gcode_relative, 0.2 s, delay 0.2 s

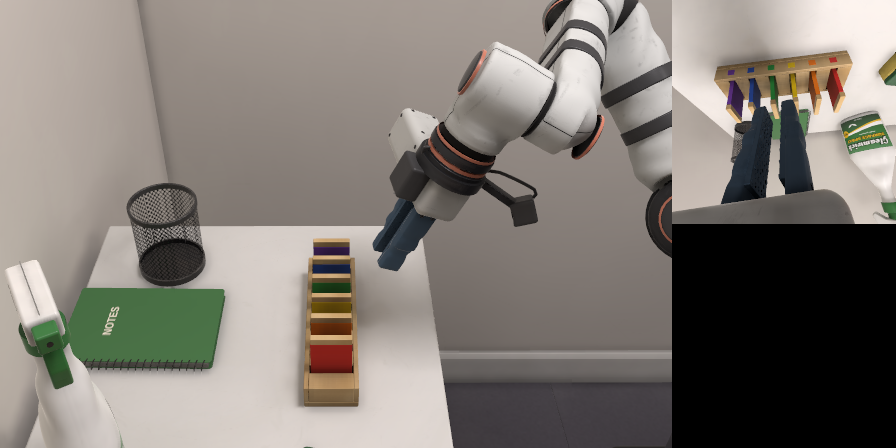R 367 -366 921, 32 -29 -90, 57 82 -6, 14. Camera 815 -1 1420, -55 -55 -62, -71 71 0

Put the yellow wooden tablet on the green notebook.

G91 G1 X17.9 Y-7.9 Z-2.6 A-1.3 B-2.9 C-2.9 S14.1
